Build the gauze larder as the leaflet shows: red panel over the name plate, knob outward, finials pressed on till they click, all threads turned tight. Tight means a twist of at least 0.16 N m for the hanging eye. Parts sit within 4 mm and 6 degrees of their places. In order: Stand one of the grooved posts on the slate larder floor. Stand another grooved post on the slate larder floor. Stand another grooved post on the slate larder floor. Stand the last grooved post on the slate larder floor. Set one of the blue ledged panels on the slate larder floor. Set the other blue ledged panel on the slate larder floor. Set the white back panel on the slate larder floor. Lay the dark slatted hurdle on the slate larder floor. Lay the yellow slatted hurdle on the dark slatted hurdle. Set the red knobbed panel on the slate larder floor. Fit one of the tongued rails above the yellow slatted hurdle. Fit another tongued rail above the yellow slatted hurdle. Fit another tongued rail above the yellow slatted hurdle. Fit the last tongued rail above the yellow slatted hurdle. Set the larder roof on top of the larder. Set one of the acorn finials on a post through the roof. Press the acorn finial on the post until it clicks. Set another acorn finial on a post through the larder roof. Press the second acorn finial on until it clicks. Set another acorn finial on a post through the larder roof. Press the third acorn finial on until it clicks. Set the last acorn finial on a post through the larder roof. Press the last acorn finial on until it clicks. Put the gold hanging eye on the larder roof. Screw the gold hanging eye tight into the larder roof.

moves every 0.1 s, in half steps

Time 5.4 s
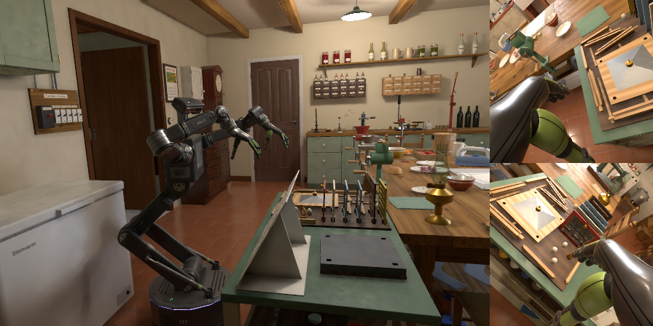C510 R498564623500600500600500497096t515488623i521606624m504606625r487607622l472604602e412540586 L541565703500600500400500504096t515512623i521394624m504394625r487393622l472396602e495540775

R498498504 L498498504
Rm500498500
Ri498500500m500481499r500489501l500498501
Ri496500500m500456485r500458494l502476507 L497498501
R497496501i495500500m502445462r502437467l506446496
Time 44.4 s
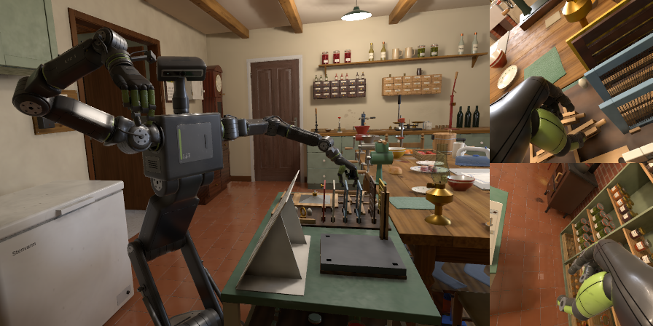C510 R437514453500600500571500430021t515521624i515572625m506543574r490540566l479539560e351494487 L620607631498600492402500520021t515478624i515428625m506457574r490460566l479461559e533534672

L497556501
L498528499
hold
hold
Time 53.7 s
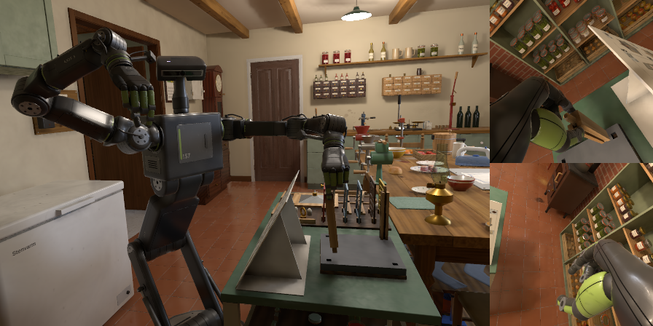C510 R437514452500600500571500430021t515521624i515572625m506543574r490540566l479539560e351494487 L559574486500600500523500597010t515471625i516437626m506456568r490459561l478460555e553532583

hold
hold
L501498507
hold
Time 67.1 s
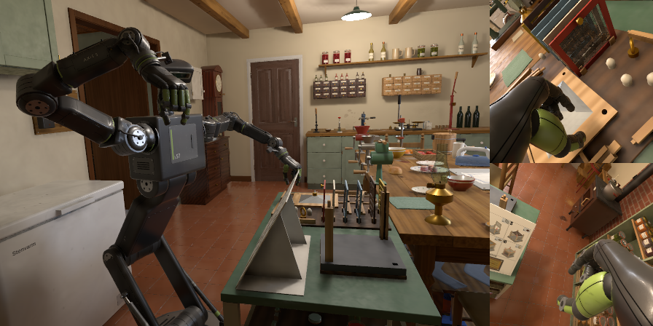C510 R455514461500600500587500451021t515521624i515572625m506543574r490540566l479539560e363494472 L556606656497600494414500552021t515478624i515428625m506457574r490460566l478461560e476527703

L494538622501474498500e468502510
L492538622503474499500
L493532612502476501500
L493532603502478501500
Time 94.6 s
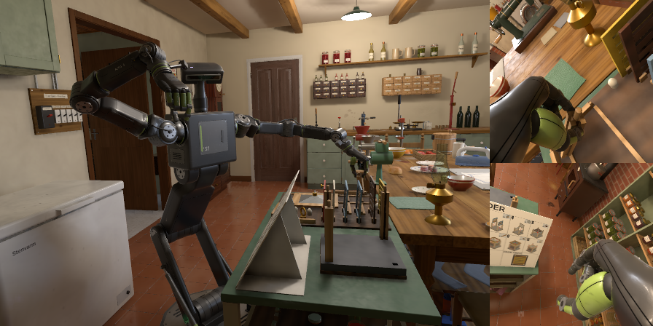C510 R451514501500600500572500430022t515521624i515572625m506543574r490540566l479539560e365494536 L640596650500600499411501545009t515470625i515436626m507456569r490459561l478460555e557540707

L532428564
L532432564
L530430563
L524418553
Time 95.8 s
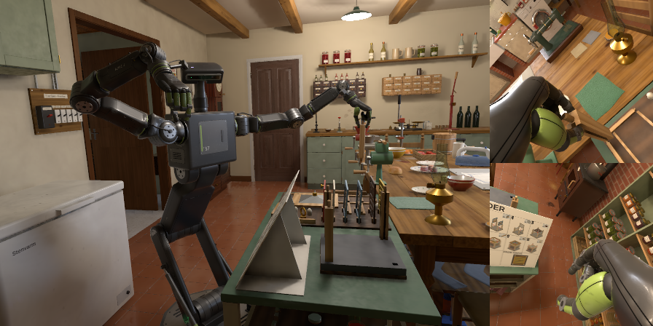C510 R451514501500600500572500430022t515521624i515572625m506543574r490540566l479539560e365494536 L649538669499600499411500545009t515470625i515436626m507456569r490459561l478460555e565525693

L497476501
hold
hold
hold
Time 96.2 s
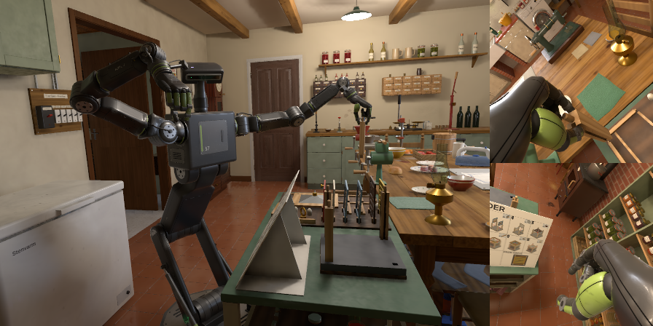C510 R451514501500600500572500430022t515521624i515572625m506543574r490540566l479539560e365494536 L649534669499600499411500545009t515470625i515436626m507456569r490459561l478460555e566524691

hold
B502496500
B506489500
B511481500
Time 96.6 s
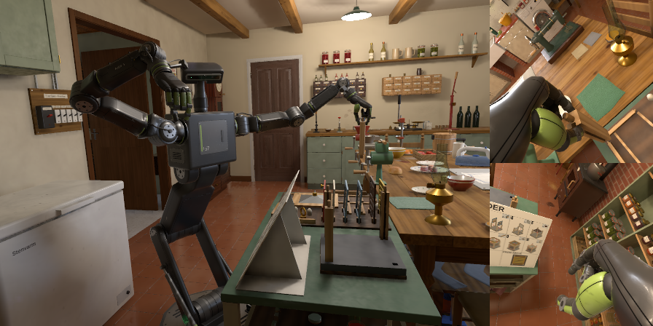C510 R451513501500600500572500430022t515521624i515572625m506543574r490540566l479539560e364494533 L649534669499600499411500545009t515470625i515436626m507456569r490459561l478460555e565524689

B516472500
B520465500
Lt502494499m500500499r499499499 B523459500
B526453500
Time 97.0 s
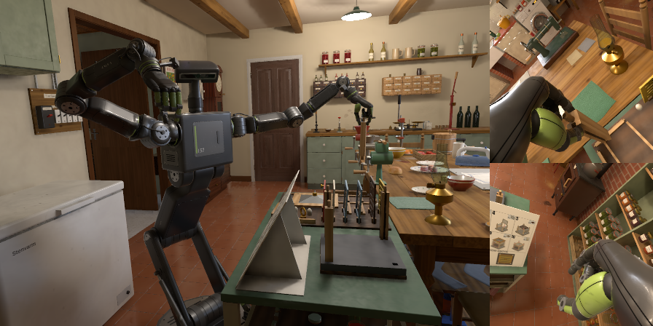C510 R446514483500600500572500430022t515521624i515572625m506543574r490540566l479539560e360495517 L644533651500600499411500545009t515470625i515436626m507456569r490459561l478460555e561524674

B529448501
B531444501
B533442500
B534439500
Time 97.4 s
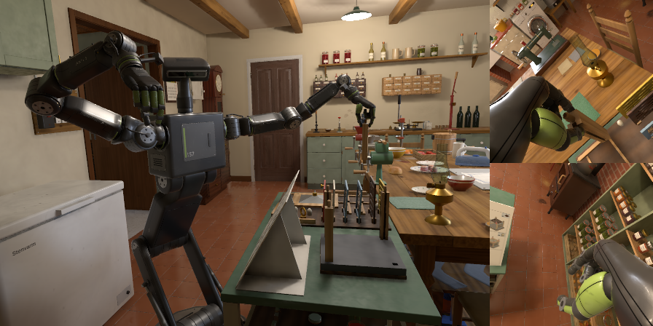C510 R440514458500600500572500430022t515521624i515572625m506543574r490540566l479539560e353494492 L637534626500600499411500545009t516470625i515436626m507456568r490459561l478459555e554524648

B535438500
B534438500
Lt499494499 B534439500
B532442501
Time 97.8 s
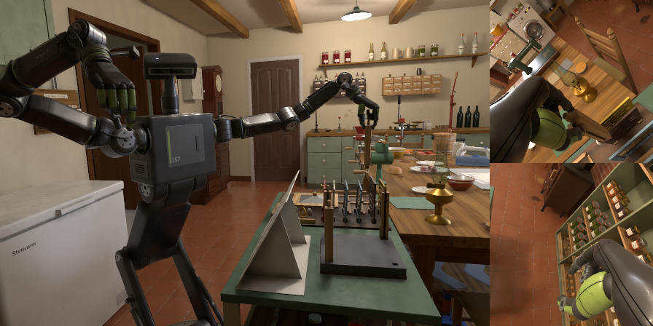C510 R432514428500600500572500430021t515521624i515572625m506543574r490540566l479539560e345494462 L629534596500600500411500545009t516470625i515436626m507456568r490459561l478459555e546524619

B531445501
B528450500
B525455500
B521462500
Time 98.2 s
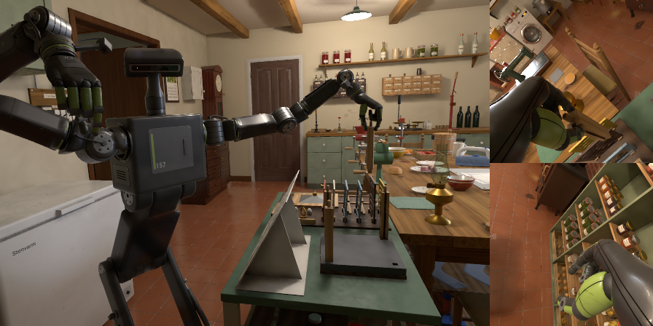C510 R425514404500600500572500430021t515521624i515572625m506543574r490540566l479539560e338494438 L623533572500600500411500545009t515470625i515436626m507456568r490459561l478459555e539524595

B518468500
B514476500
B509483500
B505491500
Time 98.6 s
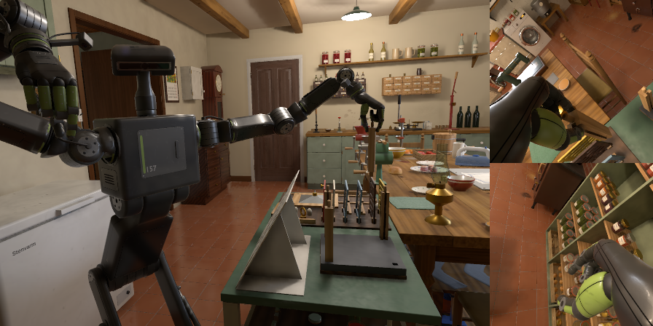C510 R422514391500600500572500430021t515521624i515572625m506543574r490540566l479539560e335494426 L619533559500600500411500545009t515470625i515436626m507456568r490459561l478459555e536524583

hold
hold
hold
hold
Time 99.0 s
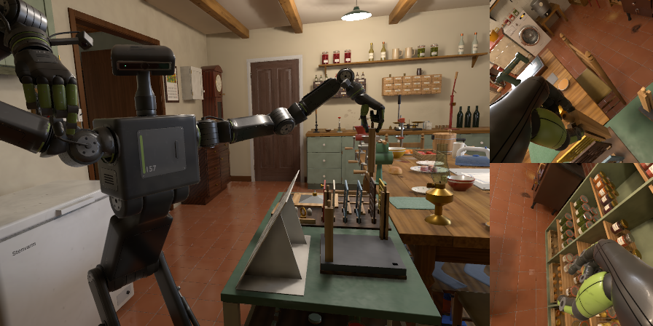C510 R422514392500600500572500431022t515521624i515572625m506543574r490540566l479539560e335494425 L619534560500600499411500545009t515470625i515436626m507456568r490459561l478459555e536524582

hold
hold
hold
Lt501494498
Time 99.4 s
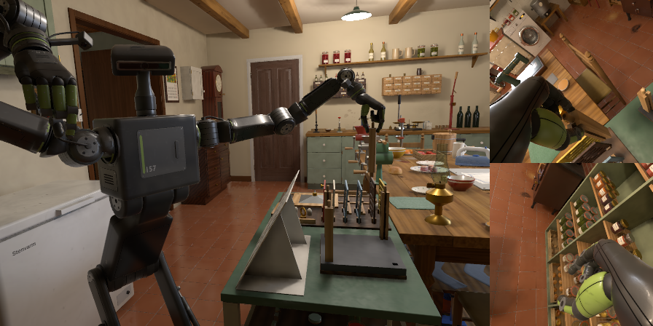C510 R422514391500600500572500430022t515521624i515572625m506543574r490540566l479539560e335494425 L619534559500600500411500545009t515470625i515436626m507456568r490459561l478459555e536524581

hold
hold
L491500491
L480508478500498500500
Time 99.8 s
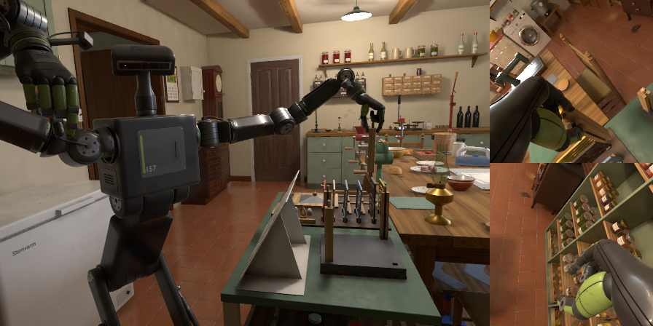C510 R422514391500600500572500430022t515521624i515572625m506543574r490540566l479539560e335494425 L619534559500600499411500545009t515470625i515436626m507456568r490459561l478459555e536524582

L470516463500496500500
L463522451500496500500
L455530435500494500500
L451536422500492500500
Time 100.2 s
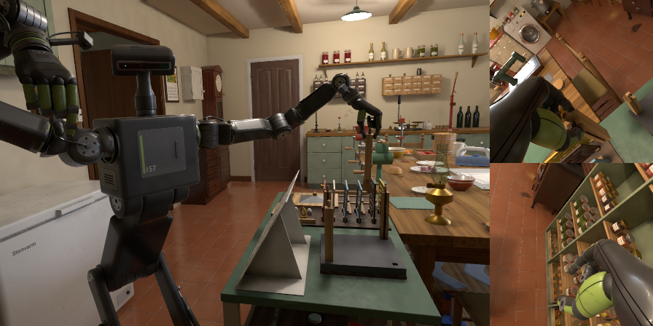C510 R422514391500600500572500430022t515521624i515572625m506543574r490540566l479539560e335494425 L613538550500600500410500543009t515470625i515436626m507456568r490459561l478459555e533530588

L449544409500492500500
L452550395500492500500
L458554387500492500500
L467554383500490500500
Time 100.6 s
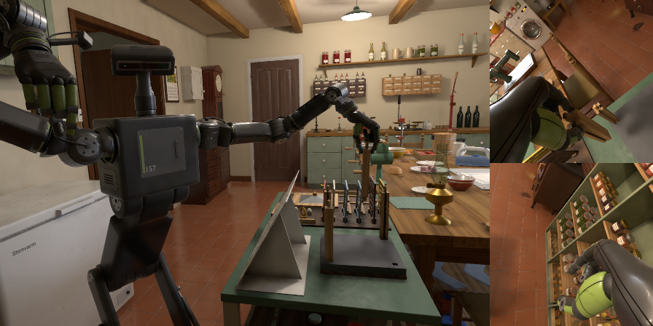C510 R422514391500600500572500430022t515521624i515572625m506543574r490540566l479539560e335494425 L602550527500600500407500536009t515470625i515436626m507456568r490459561l478459555e534535587

L479554382497490501500e524522438
L490554382497490501500e526522421
L501552383500490500500e525518409
L507552384500492500500
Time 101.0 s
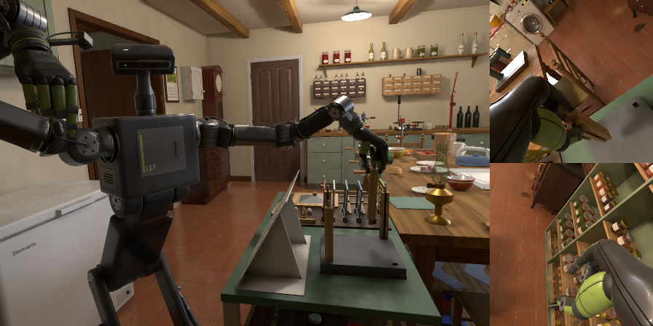C510 R422514391500600500572500430022t515521624i515572625m506543574r490540566l479539560e335494425 L600563501499600500404499529009t515470625i515436626m507456568r490459561l478459555e539540571

L513542398501492498500
L515534415499492497500
L517528434
L516520449498496499500
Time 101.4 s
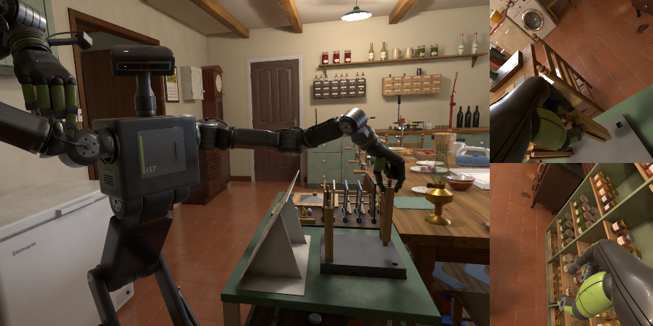C510 R422514391500600500572500430022t515521624i515572625m506543574r490540566l479539560e335494425 L603572482500600500403500524009t515470625i515436626m507456568r490459561l478459555e541543552

L512512465
L506508476501498498500
L504504488
hold
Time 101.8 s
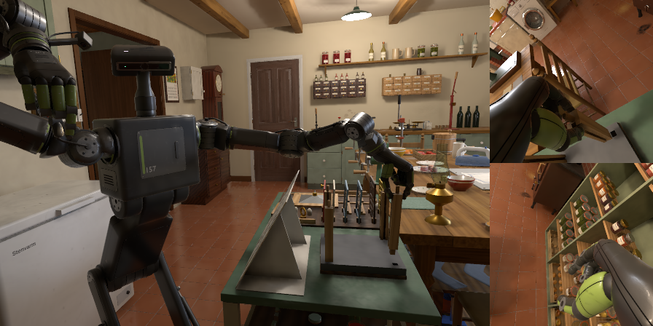C510 R422514391500600500572500430022t515521624i515572625m506543574r490540566l479539560e335494425 L605574476500600500403500523009t515470625i515436626m507456568r490459561l478459555e540543545

L499498502
hold
hold
hold
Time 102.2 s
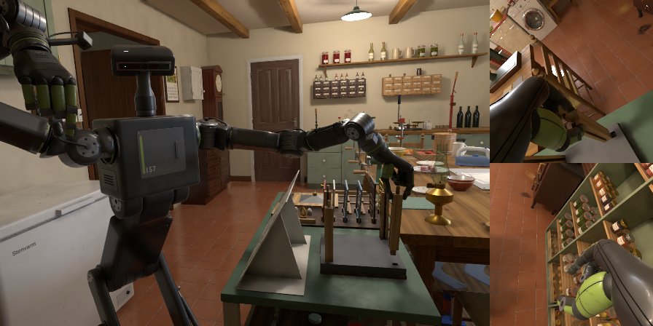C510 R422514391500600500572500430022t515521624i515572625m506543574r490540566l479539560e335494425 L605574476500600500403500523009t515470625i515436626m507456568r490459561l478459555e540543545

L499506502496500500500
L500512504491500500500
L499514506491500500500
L500512504494500499500
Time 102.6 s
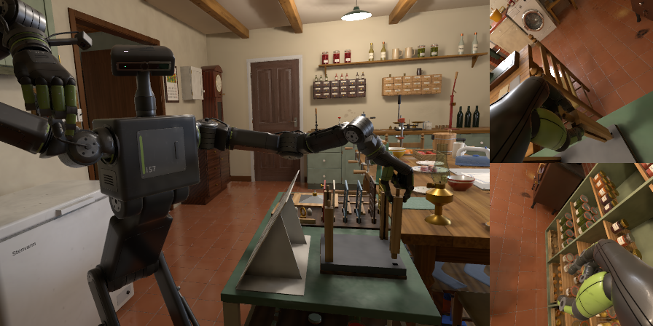C510 R422514391500600500572500430022t515521624i515572625m506543574r490540566l479539560e335494425 L605577476500600496403501523009t515470625i515436626m507456568r490459561l478459555e540545547

L501510503496500498500
L499510502496498498500
L499508502
L499506502
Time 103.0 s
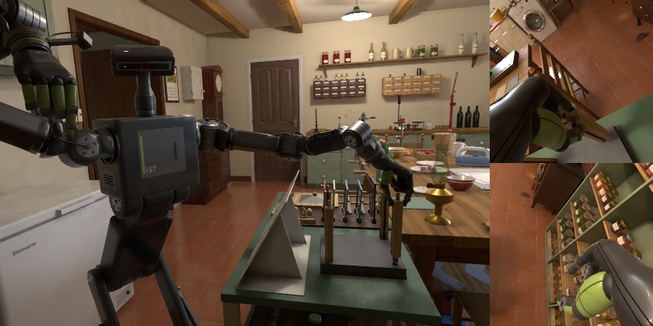C510 R422514391500600500572500430022t515521624i515572625m506543574r490540566l479539560e335494425 L606579476501600493402503522009t515470625i515436626m507456568r490459561l478459555e540547549

hold
hold
hold
L497498501
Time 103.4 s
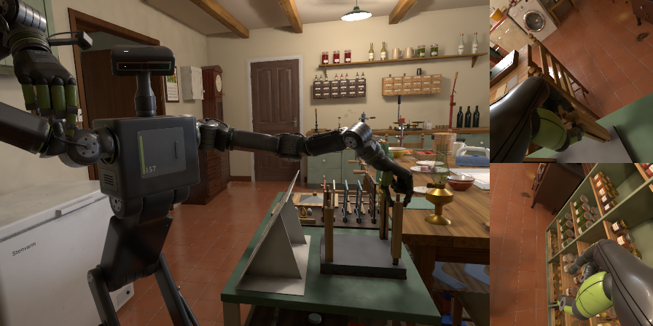C510 R422514391500600500572500430022t515521624i515572625m506543574r490540566l479539560e335494425 L606580476501600493402503522009t515470625i515436626m507456568r490459561l478459555e540547549

L496498500
hold
L497498501
L498498499
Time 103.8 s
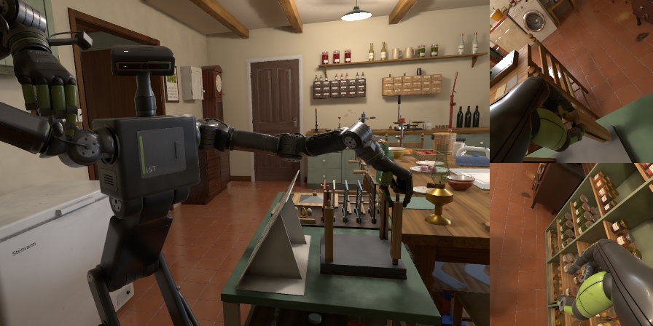C510 R422514391500600500572500430022t515521624i515572625m506543574r490540566l479539560e335494425 L605580475501600493402503522009t515470625i515436626m507456568r490459561l478459555e540547549

hold
hold
hold
L499502502
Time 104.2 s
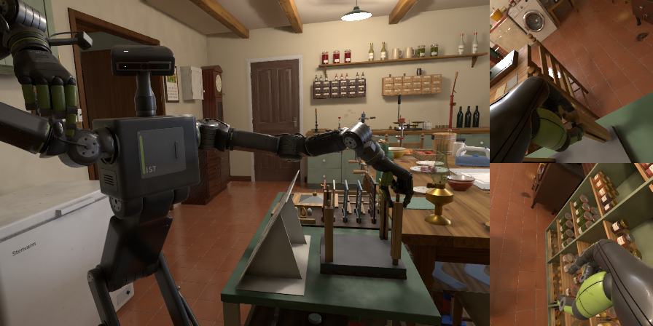C510 R422514391500600500572500430022t515521624i515572625m506543574r490540566l479539560e335494425 L605580475501600493402503522009t515470625i515436626m507456568r490459561l478459555e540547548

L499506502
L499508502
L499508502
hold
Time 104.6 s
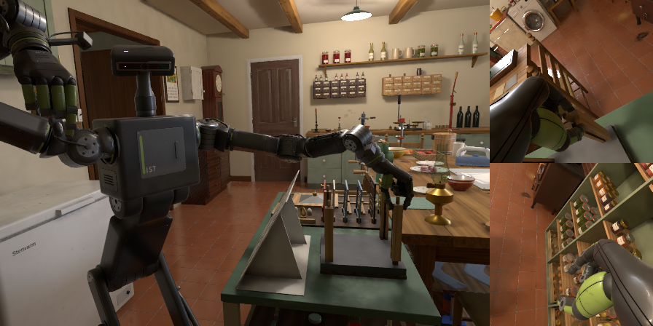C510 R422514391500600500572500430022t515521624i515572625m506543574r490540566l479539560e335494425 L605582475501600493402503522009t515470625i515436626m507456568r490459561l478459555e540548548

hold
hold
L498504504
L499510506500502500500
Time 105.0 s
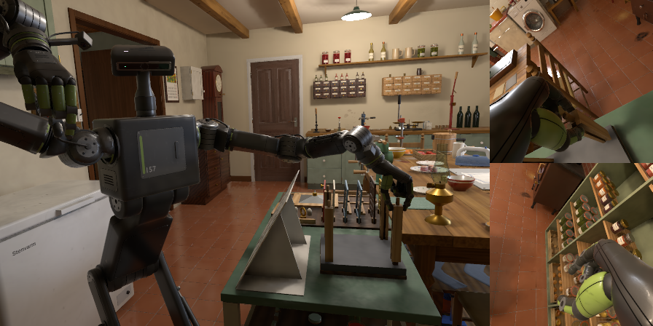C510 R422514391500600500572500430022t515521624i515572625m506543574r490540566l479539560e335494425 L605583475501600493402503522009t515470625i515436626m507456568r490459561l478459555e540548549

L501514507
L500514504
L499510502
hold
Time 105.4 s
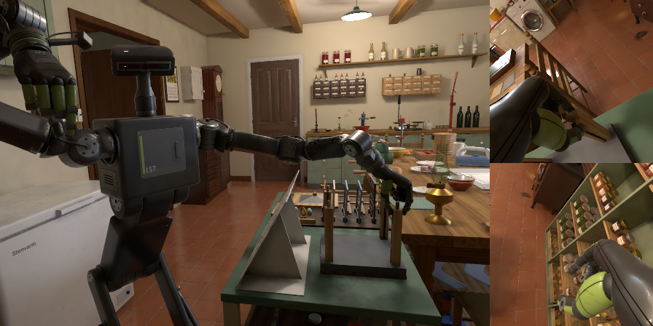C510 R422514391500600500572500430022t515521624i515572625m506543574r490540566l479539560e335494425 L606586476501600493403503523009t515470624i515436626m507456568r490459561l478459555e539550549

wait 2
Lt500497499i500503499
Lt500501500i500501500
Lt500502500i500498500
Lt500504500i500496500
Lt500510500i500489500m500500502r500500501l500500501
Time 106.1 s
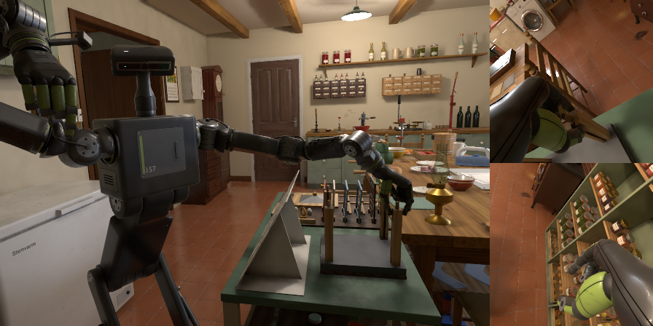C510 R422514391500600500572500430022t515521624i515572625m506543574r490540566l479539560e335494425 L606586476501600494403503523012t515472624i515434626m507456568r490459561l478459555e539550549

Lt500510500r500500502l500500502
hold
Lt500503500m499500504r500500502l500500502
Lr500500502
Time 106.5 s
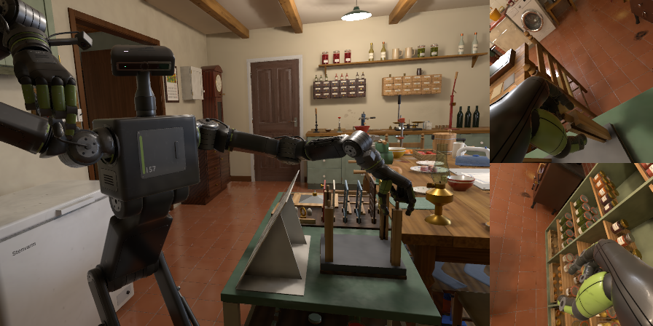C510 R422514391500600500572500430022t515521624i515572625m506543574r490540566l479539560e335494425 L605586476501600494403503523027t515482624i515424626m506457572r490459563l478460557e539550549

Lr500500502
Li500501500r500500502l501500501
Lm500500501
Lr500501501
Ll500501501
Lr500501501
L499486502
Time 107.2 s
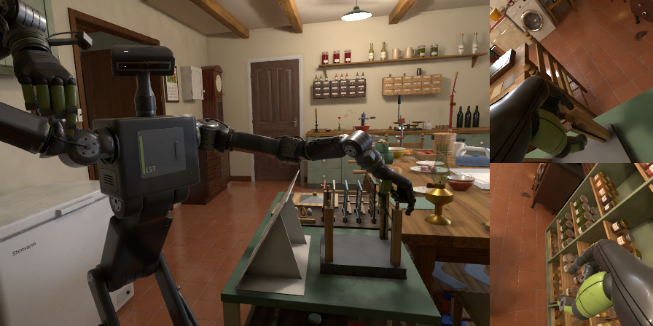C510 R422514391500600500572500430022t515521624i515572625m506543574r490540566l479539560e335494425 L606586476501600494403503523027t515482625i515425626m506457574r490460566l478460559e539550549

L499468502
L499448502
L497438501
L497438501e506466494
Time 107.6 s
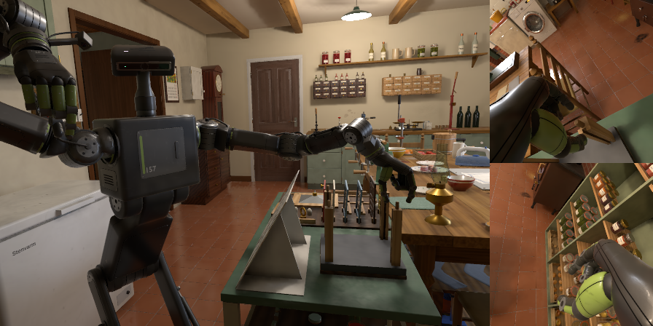C510 R422514391500600500572500430022t515521624i515572625m506543574r490540566l479539560e335494425 L605575476501600493403503523027t515482625i515425626m506457574r490460566l478461559e540546548

L497452501e504474493
L500468504e502484496
L499486502
hold
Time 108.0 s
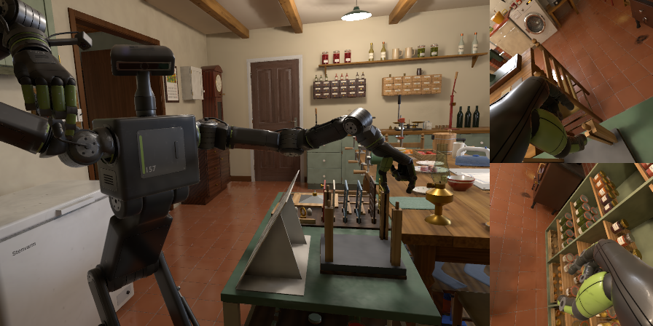C510 R422514391500600500572500430022t515521624i515572625m506543574r490540566l479539560e335494425 L606570476501600494403503523027t515482625i515425626m506457574r490460566l478461559e541542548

hold
Li500498500m500500501
Lt500507501i501491501m500499509
Lt500517501i504482501m499485535
Lt500525499i505475499m498463547
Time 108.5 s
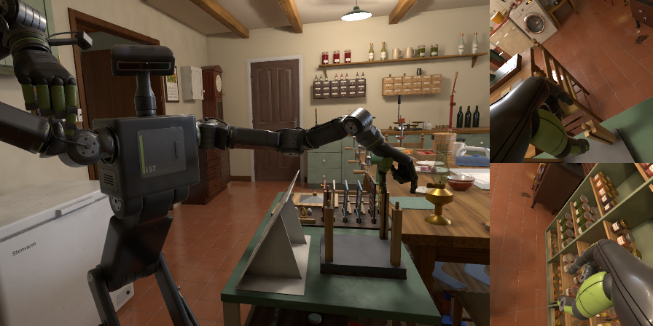C510 R422514391500600500572500430022t515521624i515572625m506543574r490540566l479539560e335494425 L605570476501600494403503523047t515493626i518411627m505452598r490460566l478461559e541542548

Lt500523497i506482498m501442538
Li505488497m501456516
Lm502474502
Lm501489499
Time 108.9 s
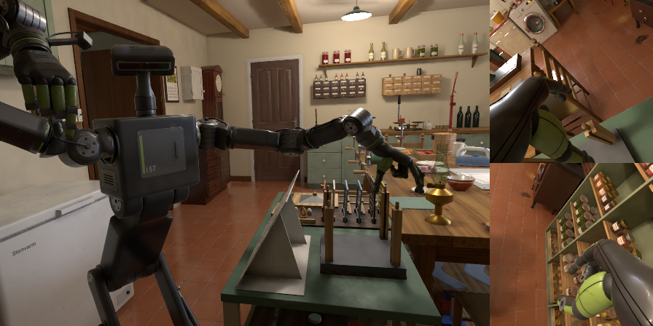C510 R422514391500600500572500430022t515521624i515572625m506543574r490540566l479539560e335494425 L606570476501600494403503523096t515512623i523395624m506399625r490460566l478461559e541542548

hold
hold
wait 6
L498492504t500498501i500501501m500502501
L500472509t500482502i500517502m500513501
